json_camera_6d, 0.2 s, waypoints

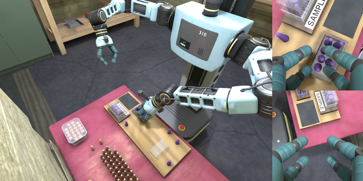R -145 -156 832, 20 92 33, -91 30 -28, 28, tips 19 -22 131, 19 22 131, -19 22 131, -19 -23 131. L 29 108 772, -45 43 78, 44 -66 61, 18, tips 19 17 131, 19 -17 131, -19 -17 131, -19 17 131. Base. Camera 710, 0 -68 -73
{"right": {"position": [-0.145, -0.156, 0.832], "rotation": [0.358, 0.241, -0.902, -0.911, 0.301, -0.281], "gripper": 0.028, "thumb": [0.019, -0.022, 0.131], "index": [0.019, 0.022, 0.131], "middle": [-0.019, 0.022, 0.131], "ring": [-0.019, -0.023, 0.131]}, "left": {"position": [0.029, 0.108, 0.772], "rotation": [-0.775, -0.623, -0.105, 0.443, -0.655, 0.611], "gripper": 0.018, "thumb": [0.019, 0.017, 0.131], "index": [0.019, -0.017, 0.131], "middle": [-0.019, -0.017, 0.131], "ring": [-0.019, 0.017, 0.131]}, "base": [0.000, 0.000, 0.000]}

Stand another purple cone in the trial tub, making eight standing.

{"right": {"position": [-0.145, -0.156, 0.832], "rotation": [0.358, 0.241, -0.902, -0.911, 0.301, -0.281], "gripper": 0.028, "thumb": [0.019, -0.022, 0.131], "index": [0.019, 0.022, 0.131], "middle": [-0.019, 0.022, 0.131], "ring": [-0.019, -0.022, 0.131]}, "left": {"position": [0.029, 0.104, 0.767], "rotation": [-0.775, -0.623, -0.105, 0.443, -0.656, 0.611], "gripper": 0.018, "thumb": [0.019, 0.017, 0.132], "index": [0.019, -0.017, 0.131], "middle": [-0.019, -0.018, 0.131], "ring": [-0.019, 0.017, 0.131]}, "base": [0.000, 0.000, 0.000]}
